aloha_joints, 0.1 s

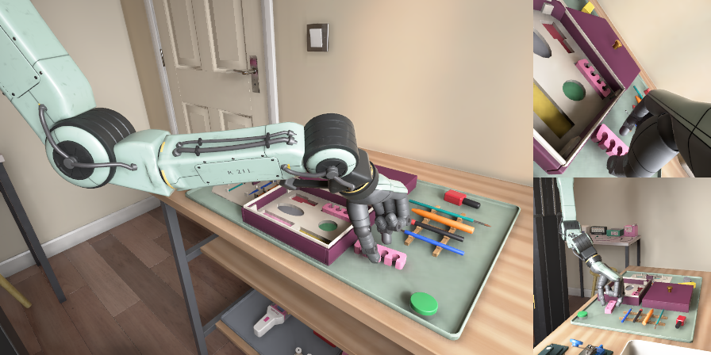R joints 38 17 78 27 -66 -69, 605 -299 32, 10 -24 -97, 93 37 0, 23, tips 19 27 149, 19 86 150, 8 52 89, -14 49 79. Torso joints 725. Camera 206 -623 422, 42 79 -45, 86 -50 -7
[0.660, 0.301, 1.369, 0.472, -1.151, -1.204, 0.20, 0.019, 0.027, 0.149, 0.019, 0.086, 0.150, 0.008, 0.052, 0.089, -0.014, 0.049, 0.079, 0.725]

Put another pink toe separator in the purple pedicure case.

[0.660, 0.300, 1.353, 0.477, -1.134, -1.213, 0.20, 0.019, 0.027, 0.149, 0.019, 0.085, 0.150, 0.008, 0.052, 0.089, -0.014, 0.049, 0.079, 0.725]
